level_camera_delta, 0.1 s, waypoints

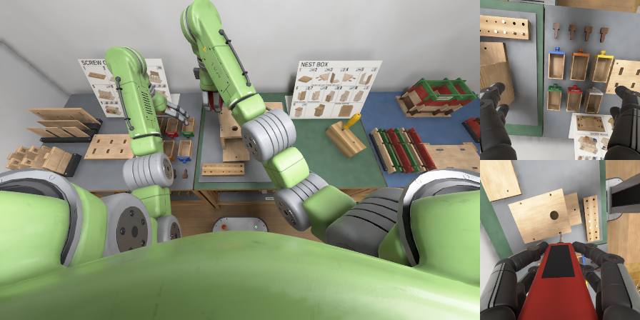R -88 462 451, 1 100 0, -17 0 -99, 34, tips 19 -25 146, 18 26 145, -18 27 146, -18 -23 145. L -309 543 425, 1 100 0, -100 1 -6, 126, tips 18 89 137, 18 -89 137, -18 -89 137, -18 89 136. Base. Head 0 65. Camera 785, 0 91 42, 100 0 0

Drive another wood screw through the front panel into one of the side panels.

R499501502501502501486t499539479i501447465m500446465r500550467 L499499498500500500499t500500500i500499499m500499499r500501500 B500500500 E502499
